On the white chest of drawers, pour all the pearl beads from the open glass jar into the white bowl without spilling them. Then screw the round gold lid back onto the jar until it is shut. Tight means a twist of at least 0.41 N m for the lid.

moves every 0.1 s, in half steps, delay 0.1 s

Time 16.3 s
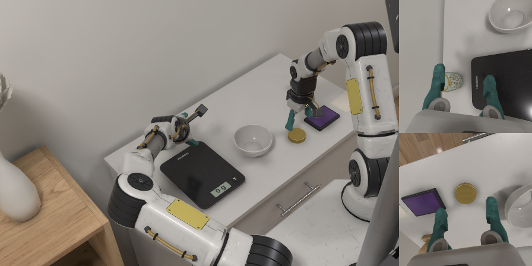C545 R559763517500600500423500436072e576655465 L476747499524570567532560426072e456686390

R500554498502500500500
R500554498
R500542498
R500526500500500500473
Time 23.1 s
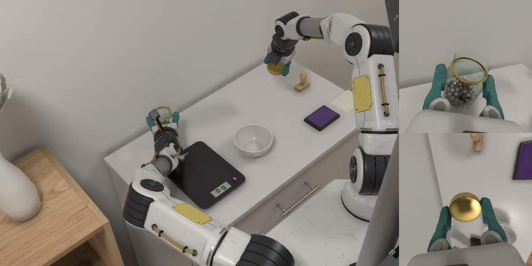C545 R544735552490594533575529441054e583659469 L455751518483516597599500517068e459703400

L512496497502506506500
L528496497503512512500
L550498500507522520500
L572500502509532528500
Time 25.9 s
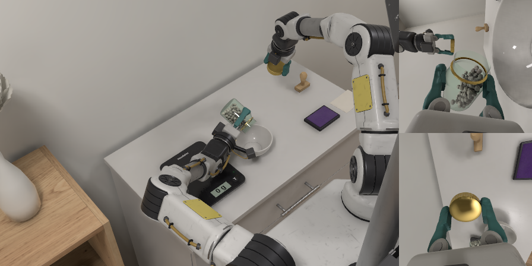C545 R544735552490594533575529441054e583659469 L516751514553493585467590528068e467711409

L508498490517500521500
L508496490517502521500
L511496489519502521500
L511496489519500521500
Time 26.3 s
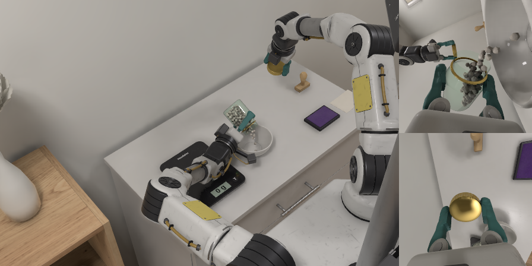C545 R544735552490594533575529441054e583659469 L518751513554491583454580539068e467712408

L511496489519500521500
L509494488519500523500
L509494488519500523500
L509496488519500521500
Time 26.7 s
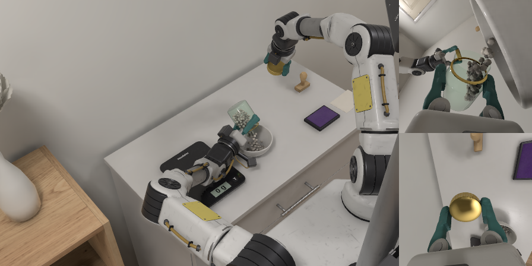C545 R544735552490594533575529441054e583659469 L520751511556488582442566549068e467713408

L511496489519500521500
L508496490515500519500
L506496492511500513500e498510496
L504498492508500508500e498514496
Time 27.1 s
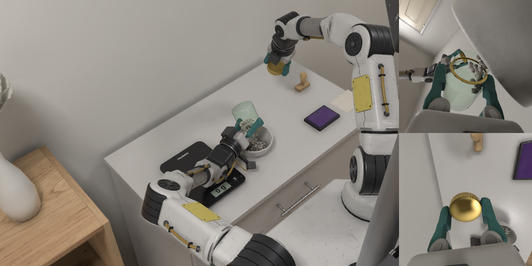C545 R544735552490594533575529441054e583659469 L522751510558487580434550556068e467713408

Le498510496
hold
hold
hold
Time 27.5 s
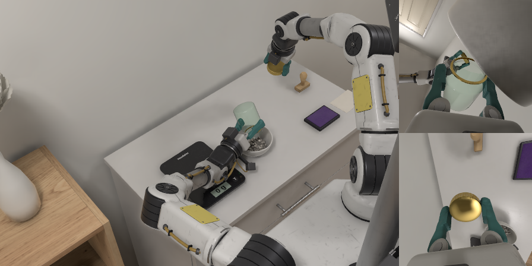C545 R544735552490594533575529441054e583659469 L523751509558486580432546557068e466715407

hold
hold
hold
hold
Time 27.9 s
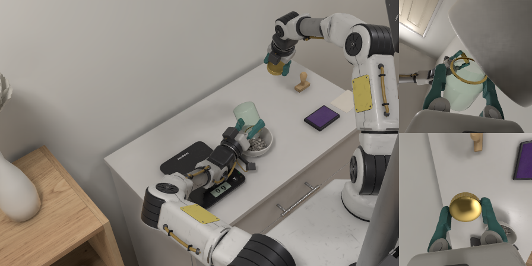C545 R544735552490594533575529441054e583659469 L523751509558486580432546557068e466715407

hold
hold
hold
L496492500496500494500
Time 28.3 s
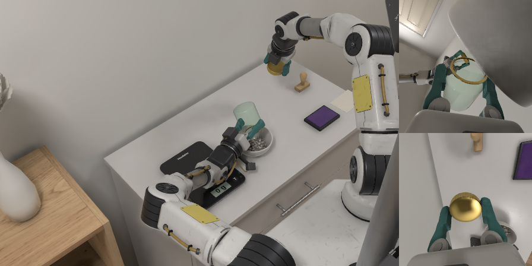C545 R544735552490594533575529441054e583659469 L523751509558486580432546557068e466715407

L494486502489500485500
L488476507479500475500
L483468511470500464500
L481460513460500452500
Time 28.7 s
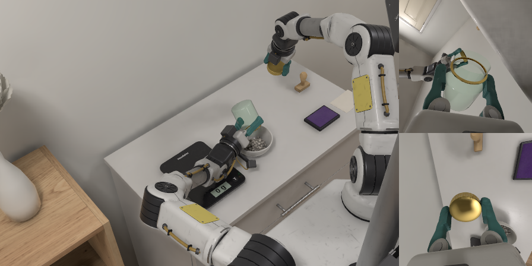C545 R544735552490594533575529441054e583659469 L521749510557487581437557553068e466714406

L481458515455500444500
L491460514451500440500
L506466510451500440500
L526478503451498438500
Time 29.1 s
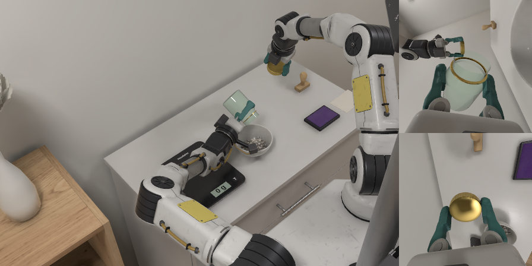C545 R544735552490594533575529441054e583659469 L518741514553492584465589530068e464708406

L542488498451498438500
L556494493451498438500
L565498491453498438500
L569498489453498438500
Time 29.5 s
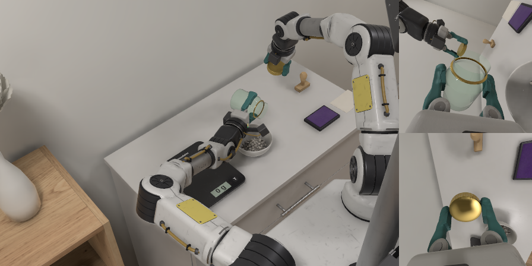C545 R544735552490594533575529441054e583659469 L526739515550500586508600496068e465708406

L567500489451498438500
L567498489451498438500
L567500491451498438500
L567500489453498438500
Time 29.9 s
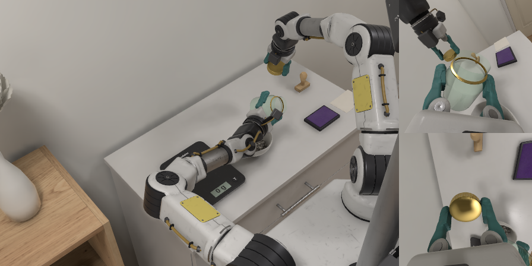C545 R544735552490594533575529441054e583659469 L539739513551507586550579464068e468708410

L565498489453498440500
L565500489455498442500
R500498494 L559506491457498444500e529504521
R505500484498500498500 L548518492464498454500e529512519
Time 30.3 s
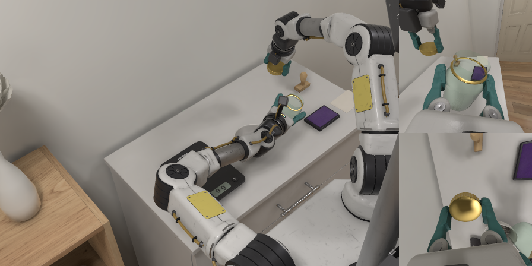C545 R544735552490594533575529441054e583659469 L553739512554513583576535445068e474708414

R511502471494500498500 L536532494474498467500e523522513
R519506447488500497500 L522550493485498479500e518546505
R526512423484500495500 L510562494492500490500
R535514404480500493500 L502566494
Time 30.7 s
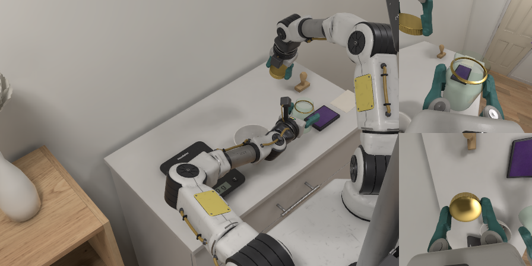C545 R546737547491595529576525440054e584657466 L561747511557516581582502442068e479713417

R539518390476500493500 L498566496
R542520384472500493500 L498558496
R542522388472500493500 L500546496
R537526402476500493500 L498528498
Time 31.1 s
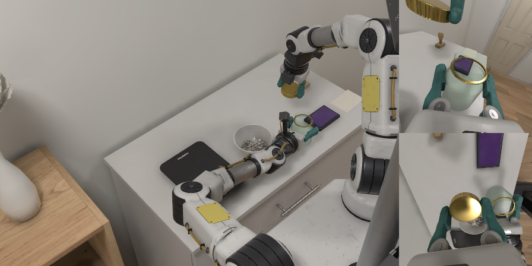C545 R554741526496599515577513437054e587649458 L562760511557516580581500442068e481727415

R528530417480498493500 L498514498
R519534443486498495500
R510534466492500498500
R505528484 L500498498
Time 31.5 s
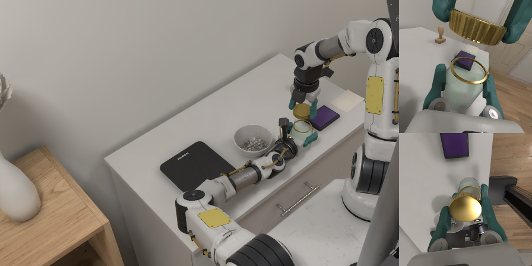C545 R560747510500600502577501436054e588646454 L562764511557516580581500442068e483731414

R502518494
R500508496500500500500
hold
hold
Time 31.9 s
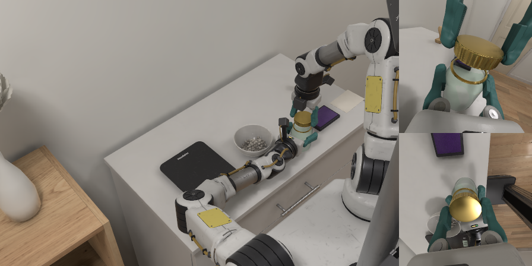C545 R560752509500600500577500436054e588648456 L562764511557516580581500442068e482731414

hold
R500498498
R498500500
R498502500
R498502498
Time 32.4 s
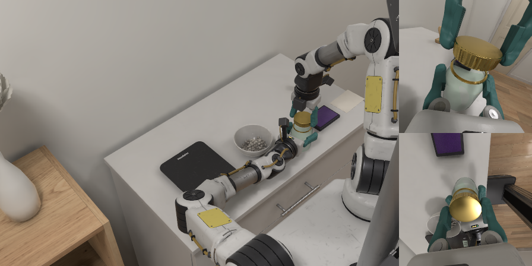C545 R560752509500600500577500436054e588648456 L562764511557516580581500442068e483731414

R500504498
R500508498
R500512498
R500512496
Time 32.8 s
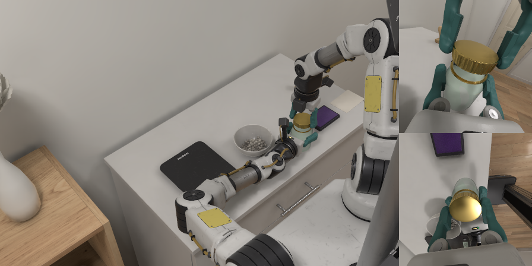C545 R560754509500600500577500436054e588649457 L562764511557516580581500442068e483731414

R500508496
R500504496
R500502498
hold
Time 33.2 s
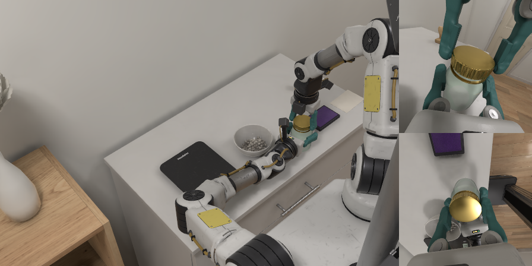C545 R560755509500600500577500436054e588649458 L562764511557516580581500442068e483731414

L500498498500500500500
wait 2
R500502498500514500500
R500502498500542500500
R500502498500572500500
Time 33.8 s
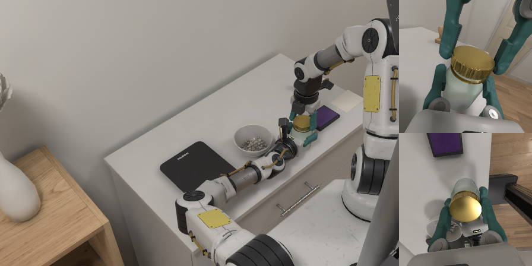C545 R560755509500600500573500431054e588649458 L562764511557516580581500442068e483731414

R500502498500596500500
R500504498500610500500
R500504498500614500500
R498504498500614500500
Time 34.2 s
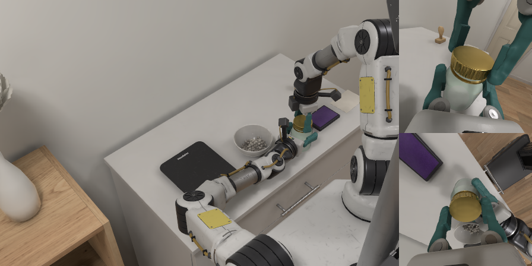C545 R560756509500600500514500401054e584649458 L562764511557516580581500442068e483731414

R498502498500616500500
R498502498502616500500
R498504498502614500500
R498504498502614500500
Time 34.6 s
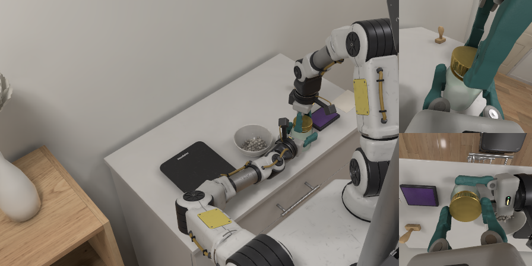C545 R560756509500600500439500421054e579648456 L562764511557515580581500442068e483731414

R498502498502616500500
R498502498502616500500
R498504498502614500500
R498504498502616500500
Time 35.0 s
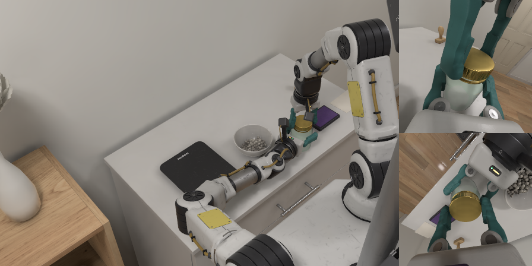C545 R560756509500600500401500488054e574648455 L562764511557515580581500442068e483732414

R500502498500616500500
R500502500500614500500
R498504498500614500500
R498504498502610500500
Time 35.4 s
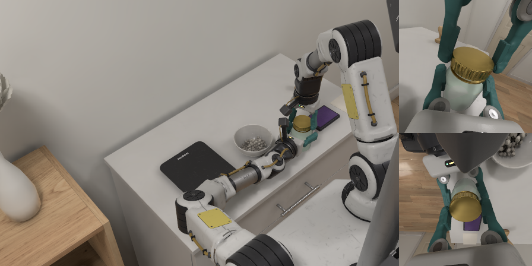C545 R560756509500600500423500563054e570648454 L562764511557516580581500442068e483731414

R500504498502600500500
R500502500500582500500
R500502500500560500500
R500502498502546500500
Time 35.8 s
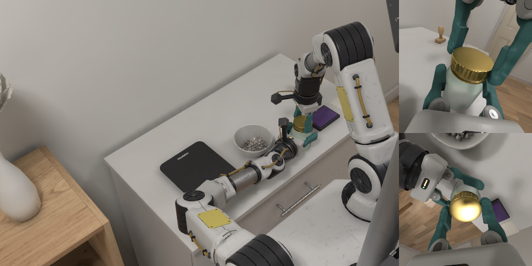C545 R560756509500600500476500597054e565649453 L562764511557516580581500442068e483731414

R500504498502540500500
R500502498500538500500
R500502498500538500500
R500504498500538500500
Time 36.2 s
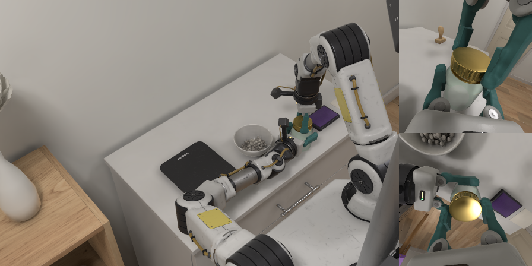C545 R560756509500600500503500600054e564649453 L562764511557516580581500442068e483731414

R500504498500538500500
R500504498500538500500
R500502498500538500500
R500502498500538500500
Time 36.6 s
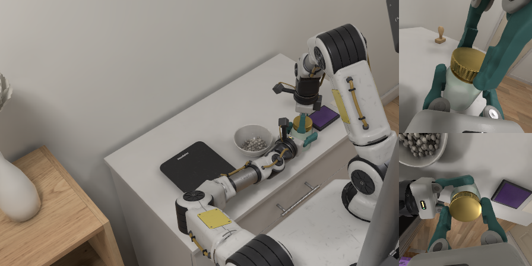C545 R560756509500600500528500596054e562649452 L562764511557516580581500442068e483731414

R500504498502538500500
R500504498502534500500
R498502498500526500500
R496502496500518500500
